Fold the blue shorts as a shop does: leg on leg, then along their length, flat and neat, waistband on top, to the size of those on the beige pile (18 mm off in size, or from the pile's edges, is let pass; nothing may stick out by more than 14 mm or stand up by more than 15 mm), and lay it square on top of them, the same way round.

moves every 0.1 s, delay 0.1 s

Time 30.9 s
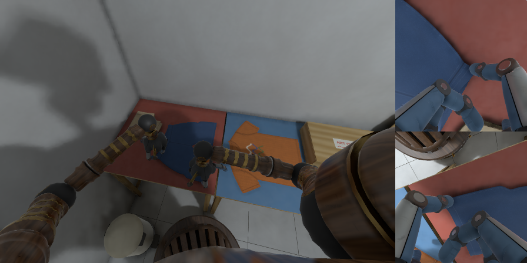C554 R506714328500600499477500597046t500467679i474500613m500532679r364500662e607653303 L443714364500600499445499417050t500535679i474500613m500465679r361500661e380644281

R500507500 L501509501500498500500
hold
L500501500
hold
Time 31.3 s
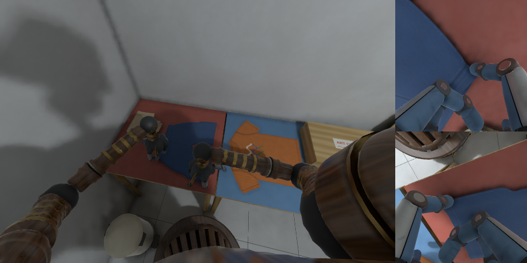C554 R506717328501600500477500597046t500467679i474500613m500532679r364500662e606653303 L444717364500600499447499415050t500535679i474500613m500465679r361500661e381645281

R500500499
hold
hold
R500502499 L500502499
R500504499 L500504499
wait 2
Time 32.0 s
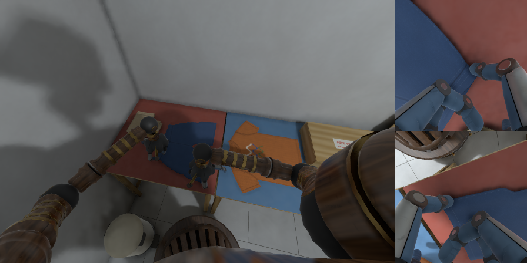C554 R506718328501600500477500597046t500467679i474500613m500532679r364500662e606653303 L444718364500600499447500415050t500535679i474500613m500465679r361500661e382646281

hold
R500502499 L500502499
R500503499 L500503499
hold
hold
